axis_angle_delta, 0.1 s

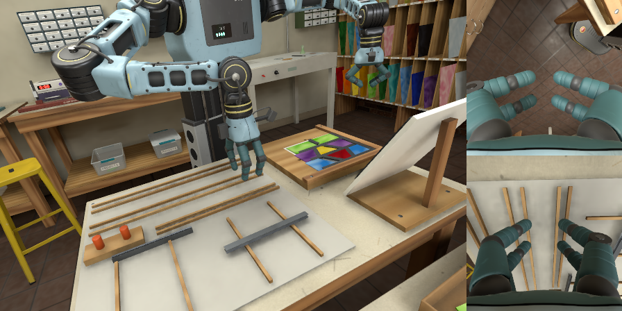R 391 -220 913, 0 1 -100, 97 -26 0, 36, tips 19 -25 131, 19 27 131, -19 28 131, -19 -29 132. L 397 332 979, 0 0 -100, -86 -51 0, 20, tips 19 18 109, 19 -18 109, -19 -18 109, -19 18 109. Base. Camera 818 -554 1211, -74 52 -43, 62 77 -13

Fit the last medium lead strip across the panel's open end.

right position: 0.7 -9.1 -0.4; rotation: -0.96 -0.08 -0.26 0.4; gripper: 2.2; thumb: 0.0 0.6 0.0; index: 0.0 -0.5 0.0; middle: 0.0 -1.1 0.0; ring: 0.0 1.2 0.0
left position: 0.0 0.0 0.0; gripper: 2.0; thumb: 0.0 0.0 0.0; index: 0.0 0.0 0.0; middle: 0.0 0.0 0.0; ring: 0.0 0.0 0.0
base: 0.0 0.0 0.0
